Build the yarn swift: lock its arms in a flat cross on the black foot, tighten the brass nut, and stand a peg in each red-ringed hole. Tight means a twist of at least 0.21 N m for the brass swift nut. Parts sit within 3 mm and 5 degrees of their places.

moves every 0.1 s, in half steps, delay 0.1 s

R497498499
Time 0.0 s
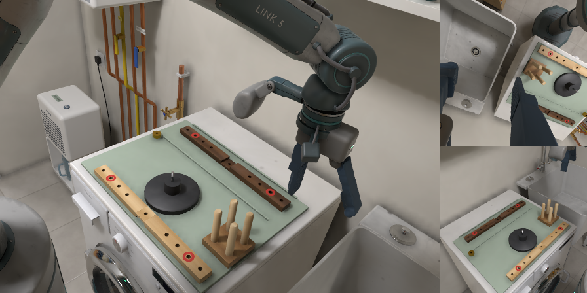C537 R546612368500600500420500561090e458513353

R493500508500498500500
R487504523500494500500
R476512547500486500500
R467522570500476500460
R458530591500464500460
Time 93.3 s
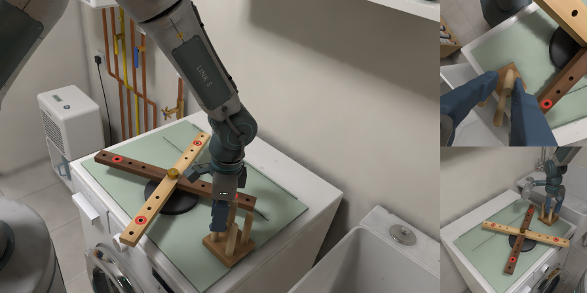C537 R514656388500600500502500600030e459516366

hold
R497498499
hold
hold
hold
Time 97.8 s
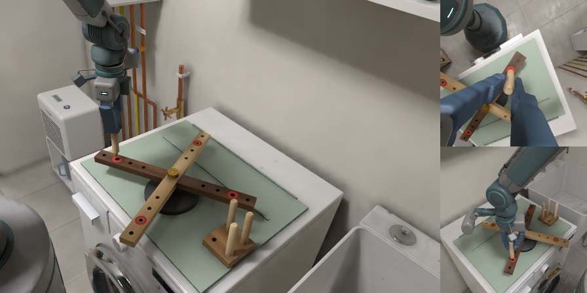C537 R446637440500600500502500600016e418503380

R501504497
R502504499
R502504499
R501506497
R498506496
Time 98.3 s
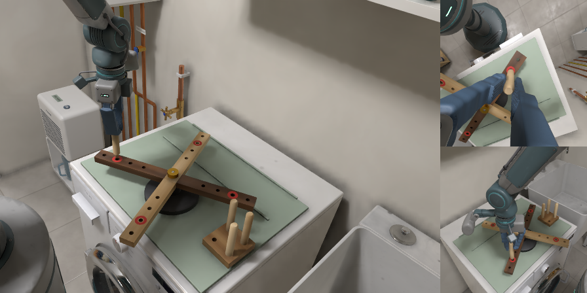C537 R446638440500600500502500600016e418503381

R499508498
R499508498
R499510498
R499510498
R499510498
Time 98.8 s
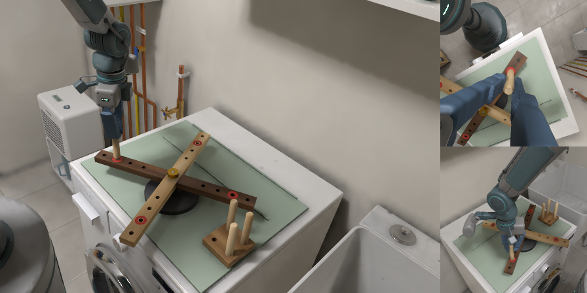C537 R446641440500600500502500600016e419504383

R499508498
R499510498
R499510498
R499510498
R499498498
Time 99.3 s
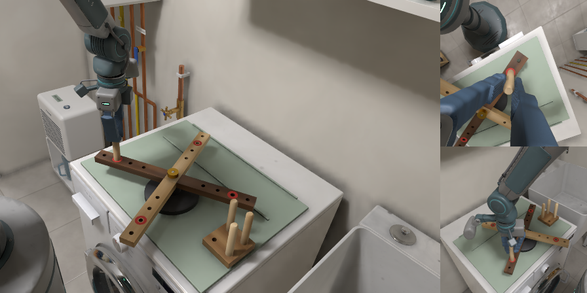C537 R446644440500600500502500600016e420505385

hold
hold
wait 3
R498498496500500500514
hold
hold
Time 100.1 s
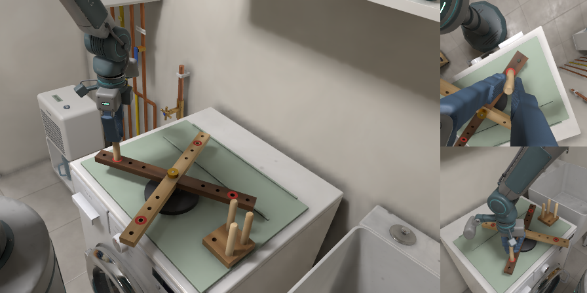C537 R446644440500600500502500600016e420505385

hold
hold
hold
R501496502
R501490506
R500480504
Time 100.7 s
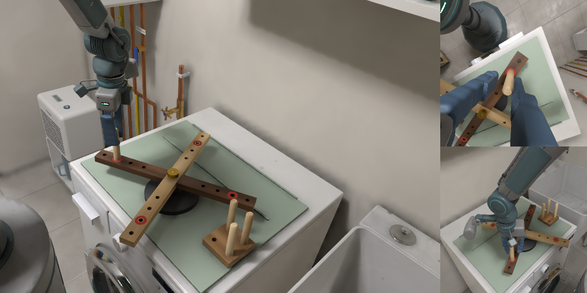C537 R446643441500600500502500600030e420505385

R500466500
R500454496
R503448494
R518454488
R538464477
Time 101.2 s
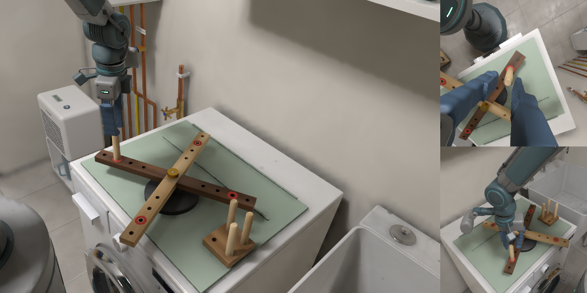C537 R446635441500600500502500600030e418503379

R565476460
R588484448
R602492440
R606498436
R608502435
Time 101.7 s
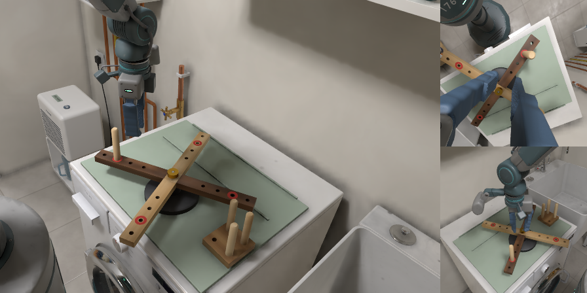C537 R464629431500600501502499600030e422501373

R606506436
R607510438
R607514438
R607516438
R605520437
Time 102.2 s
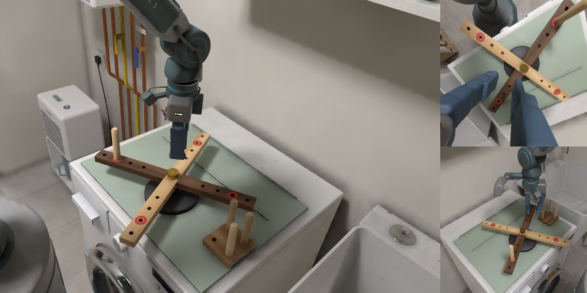C537 R492631416499600501502499600030e435504370

R604524439
R600530441
R586534449
R568536458
R541534475
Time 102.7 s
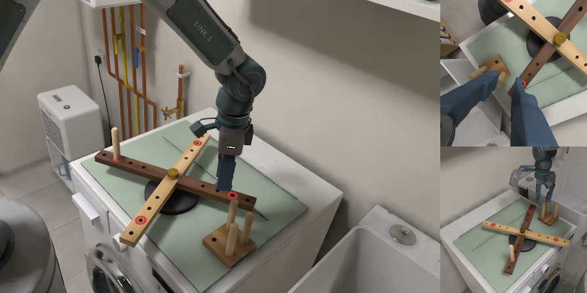C537 R517639401499600501502499600030e452512368

R517530489
R504518498
hold
hold
hold
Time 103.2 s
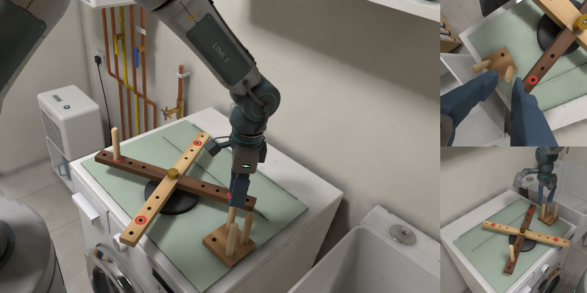C537 R524645397500600500502500600030e458516368

hold
R496496500
R494496501
hold
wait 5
R496508502
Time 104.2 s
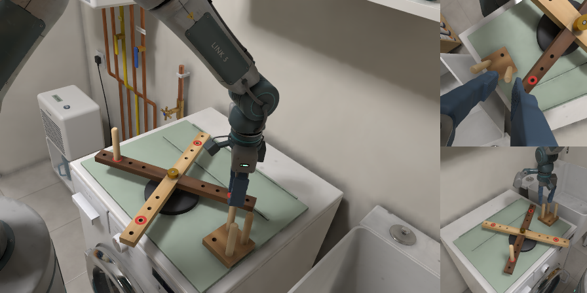C537 R523645398500600500502500600030e458516368

R496518502
R498528501
R497532499
R497530499
R497524499
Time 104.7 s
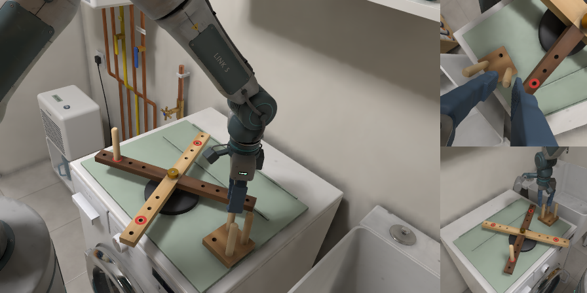C537 R523651398500600500502500600030e461518370

R497518495
R497512490
hold
hold
hold
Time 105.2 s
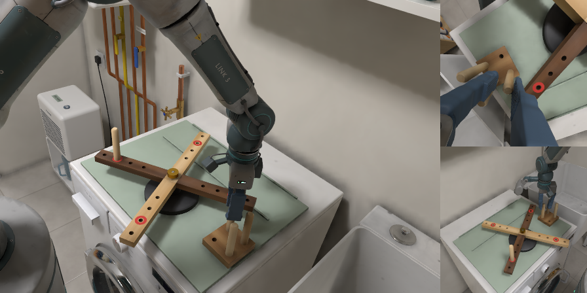C537 R523655397500600500502500600030e463520370

R497498499500500500470
R497498499
hold
hold
hold
hold
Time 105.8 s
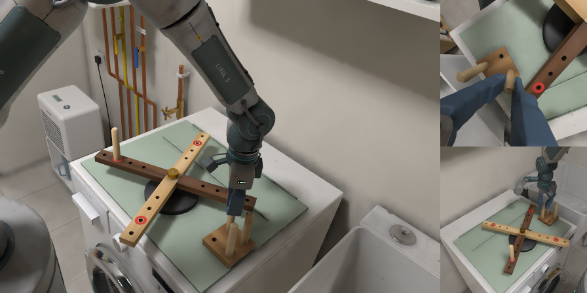C537 R523655397500600500502500600016e463521370

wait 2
R497482499
R497466499
R496446500
R495436503
R492432518
R484434538
